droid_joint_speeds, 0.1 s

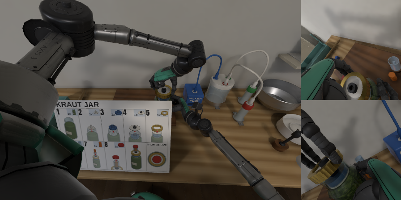R joints 40 9 -64 71 101 -11 14, 496 208 109, -16 95 -26, 98 17 1, 96, tips 15 -12 123, 21 106 124, 4 106 125, -13 107 122, -28 104 102. L joints 107 32 -114 93 80 -104 147, 500 214 196, 0 0 -100, 0 -100 0, 68, tips 15 -5 125, 24 -88 125, 7 -89 125, -10 -43 56, -22 -42 51. Torso joints 299. Base. Head 30 42. Camera 103 41 576, 59 37 -72, 50 -87 -4

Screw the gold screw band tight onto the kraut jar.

[0.00, 0.00, 0.00, 0.00, 0.00, 0.00, 0.00, 0.00, 0.000, 0.049, 0.010, 0.000, -0.046, 0.008, 0.000, -0.049, 0.000, 0.000, -0.049, 0.000, 0.000, -0.030, 0.020, 0.00, 0.00, 0.00, 0.00, 0.00, 0.00, 0.00, 0.44, 0.000, 0.000, 0.000, 0.000, 0.000, 0.000, 0.000, 0.000, 0.000, 0.000, 0.000, 0.000, 0.000, 0.000, 0.000, 0.000, 0.000, 0.000, 0.00, 0.00, 0.00]
